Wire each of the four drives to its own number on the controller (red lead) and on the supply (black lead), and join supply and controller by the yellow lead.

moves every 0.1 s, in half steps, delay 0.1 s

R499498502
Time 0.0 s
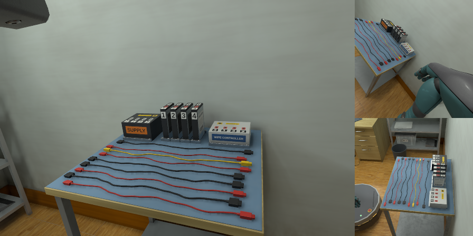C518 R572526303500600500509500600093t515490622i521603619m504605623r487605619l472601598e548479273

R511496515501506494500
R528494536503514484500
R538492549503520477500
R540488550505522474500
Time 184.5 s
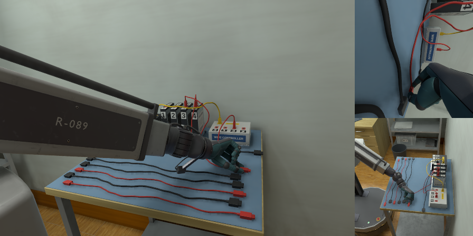C518 R543598393575560472535499594000t513537621i515564622m506535585r491531576l482532568e485553363

Ri503483495m501498496r500499496l502500496
R502500501m501498496r500499496l501499496
R502488501t503515494m500499496r500499496l501499496
R502462501t502514495i502485496m500499496r500499496l501499496
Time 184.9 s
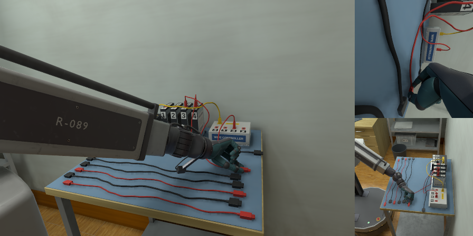C518 R543598393575560472535499594000t514537621i516563622m507533581r492529572l483531563e485552363

R498436506500500504500t502509497i501491498m500499496r500499496l501500496
R496416515504500511500t501506498i500494499m500499496r500499496
R495406526508500517500t502507498i501493499m500499496r500499496
R491400535509500524500m500499496l500501499
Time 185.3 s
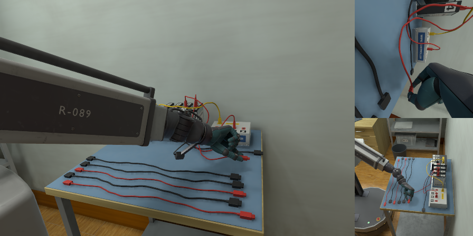C518 R542582395571565473536500593000t514537622i516564622m507532576r492528568l484530558e485535364

R489398541511500526500m500500497r500500497
R488398543511500526500t501510496i501491498m500500497
R490402544512500529500t501512495i501490497
R491404546512500529500t502514495i502488497m500500498r500501498
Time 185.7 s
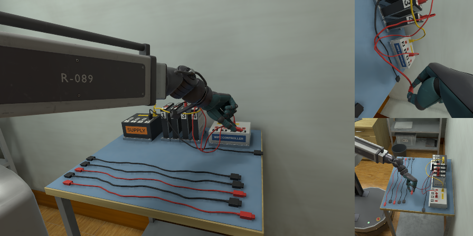C518 R539560404557580479536499593000t514536622i516563622m507532572r492528566l484531557e489512369

R494408554512500529500t502515494i502485496
R500418567513500530500t503516493i502483495r500501498
R506434583513500530500i502483495m500500499r500501497
R510454593512500529500
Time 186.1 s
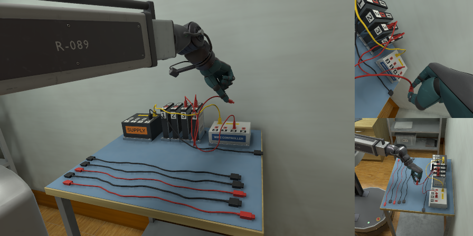C518 R537541418537592487536499593000t513537621i516562622m507532571r492529565l484531557e498493380

R513472601510500528500
R518484606512502529500
R517500598513502530500
R516526579513500530500
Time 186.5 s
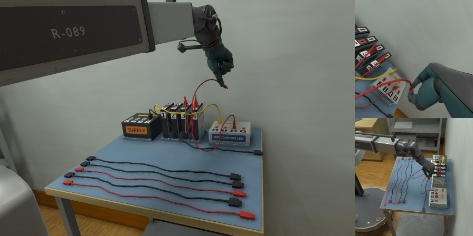C518 R539535440516598494537500593000t513537621i516562622m507532570r492529564l483531557e511488398

R514554554514500532500
R512578527516500535500
R510594507515500537500
R508600497516500535500
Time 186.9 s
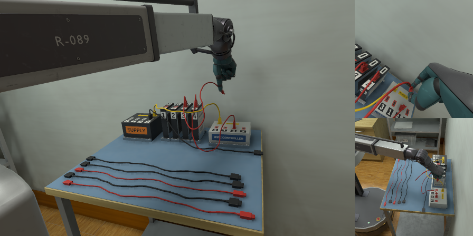C518 R541548451491599504537500593000t513537621i516562622m507532570r492529564l483531557e524502402

R501598498514500532500
R488590503509500524500
R475572509504500515500
R469550511t503514495i502486496
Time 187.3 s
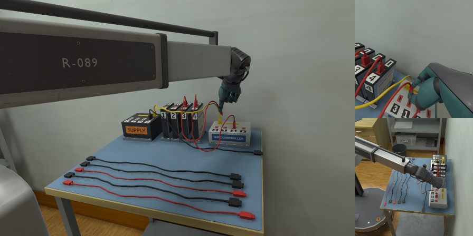C518 R538568451470595512536500593000t513537621i516562622m507532570r492529564l483531557e529521400

R475530509t503512496i502487497
R487512505t502507498i501493499l500499500
R497504503t502506498i501494499
Rt502507498m500500501r499500499l500500501
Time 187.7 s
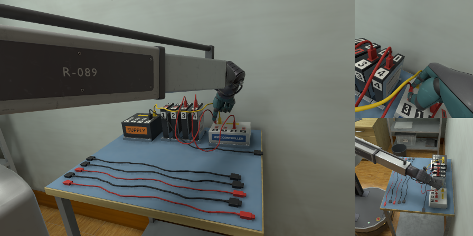C518 R534574453469594512536500593000t513536622i516562622m507532570r492529564l483531556e526524401

Rt503511497i501493498
hold
hold
hold
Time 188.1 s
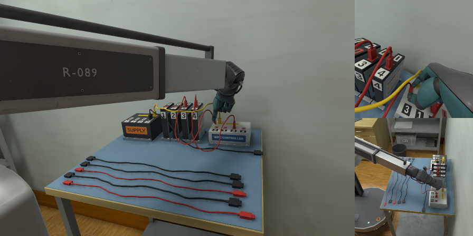C518 R534574453469594512536500593000t514537622i516563622m507532571r492529564l483531557e526524401

hold
hold
R505504498497502501500
R510506498494504504500
R510508498491504505500
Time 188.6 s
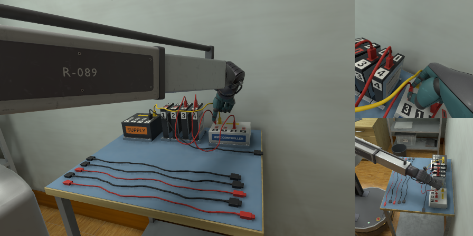C518 R535575452468594511537501593000t514537622i516563622m507532571r492529564l482531557e527524402

R509508499490504502500
R504506500
R499504502
R494506504
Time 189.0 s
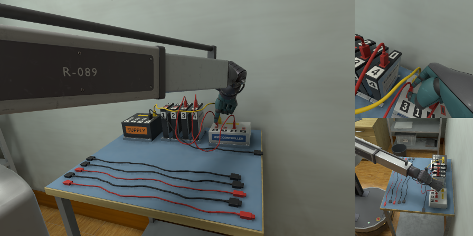C518 R536576452467594508539507592000t514537622i516563622m507532571r492529564l482531557e528524403

R491508507
R489508506
R489508504
R500504500503500499500
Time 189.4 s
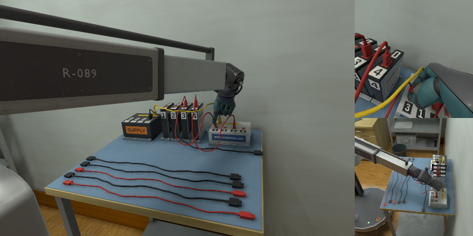C518 R534578453467594508539507592000t514537622i516563622m507532571r492529564l482531557e526526404

R511500494505500498500
R515500491504500491500
R512500492501500483500t501511496i501489498
R505500498498500480500t502513495i502488497
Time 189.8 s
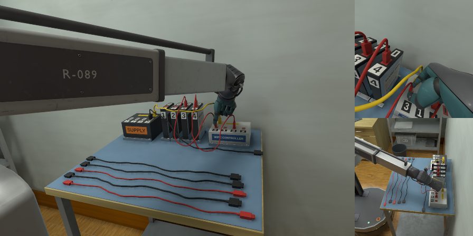C518 R536578452470595510540503592000t515537622i516563622m507532571r492529564l482531557e527526402

R499500502495500481500t501511496i501489498m500500499
Rt501509497i501491498
R500502500497500497500
Rm500500501l501500501
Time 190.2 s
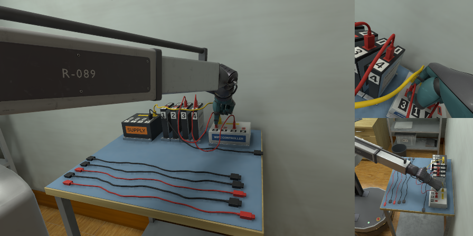C518 R536578452482598508540500592000t515537622i516563622m507532570r492529564l482531557e522525402

hold
hold
hold
hold
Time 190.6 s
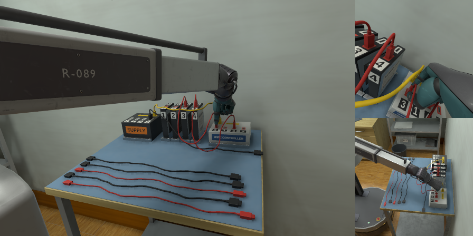C518 R536578452482598507540500592000t515537622i516563622m507532571r492529564l483531557e522525402

hold
hold
hold
R499504502t501511496i502489498l501500502
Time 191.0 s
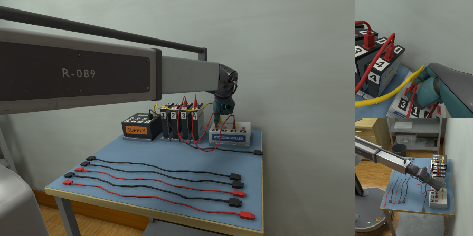C518 R536578452482598507540500592000t515537622i516563622m507532571r492529564l483531557e522525402

R499508502t502517494i503484496
R501512503t502520492i503480495l501500501
R501518503t503523489i503477492m500500499
R499522502t504526487i504474491l501500500
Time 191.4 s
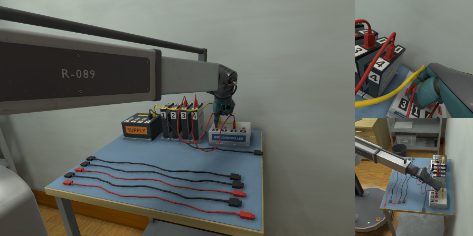C518 R536578452482598507540500592000t515537622i516563622m507532571r492529565l483531557e522526402

R499522502t504530484i505470488
R499522502500498500500t505533482i506467486
R499526502t505535480i507464484
Rm500500499
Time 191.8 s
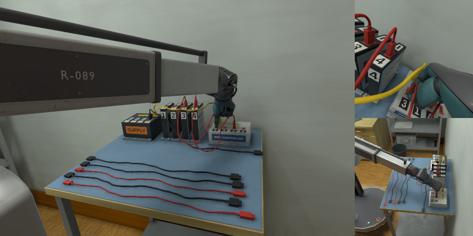C518 R536580452482598508539499592000t515538622i517562622m507532571r492529564l483531557e522528402

hold
Ri507464483
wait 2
R499512502497500501500t505532482i506467486m500500501r500500499l500500501
R499506502497502501500t502516492i503482494m500500503r500500504l500501504
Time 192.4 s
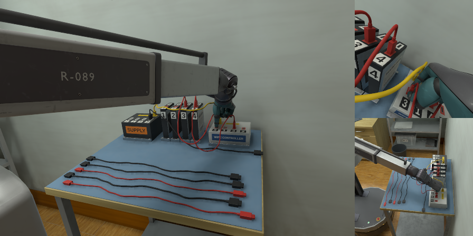C518 R536581452482598508539500592000t515538622i516562622m507532570r492529564l483531557e522528403

R499502502497502501500t501497499i500499500m500502510r500501507l500501508
R499498502t500490500i499506500m499504515r499502512l500500508
R499490502495498496500t501489501i499507501m499503512l500500506
R497482501494498489500t500491501i499506501r500501506
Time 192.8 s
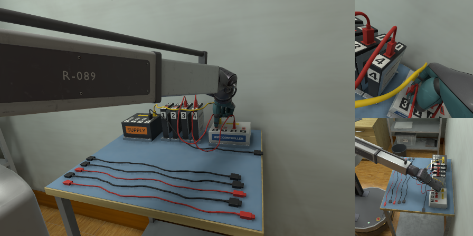C518 R536580452483598506540501592003t515532621i515565622m506535582r491530574l482531564e522527403

R497480503493498480500t500496500i500502500m500501503l500501506
R494482504492496473500t500499500
R491484505488494471500t500501500i500499500
R493486506488496471500l500501501
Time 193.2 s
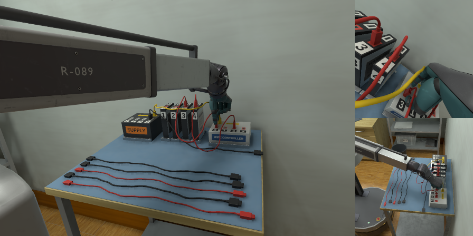C518 R536576452499600500538500593011t515526622i515568623m506536587r492531578l482532570e516523405

R494488504491496475500
R497490503494498482500
R499494502498498490500
hold
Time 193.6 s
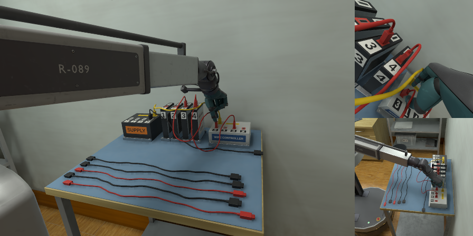C518 R535574453516599495535499594010t515527622i515568623m506536587r492531578l482532570e507520408

R500500500
hold
R500500500498500499500
hold
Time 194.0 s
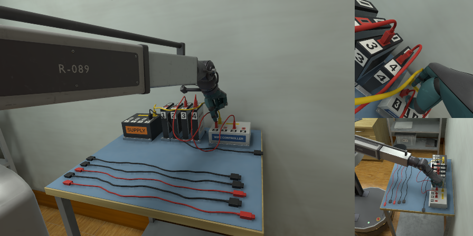C518 R535574453516599495535499594010t515527622i515568623m506536587r492531578l482532570e507520407

hold
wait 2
R518470494501500498500
R530438487499500497500t500498500i500502500
R512426466498500495500
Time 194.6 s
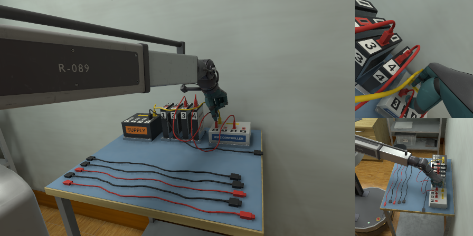C518 R538569452517598494535499594010t515527622i515568623m506536587r492531578l482532570e509514406

R485428448497500492500
R460438435497500492500
R443450430497500492500
R433454428497500492500
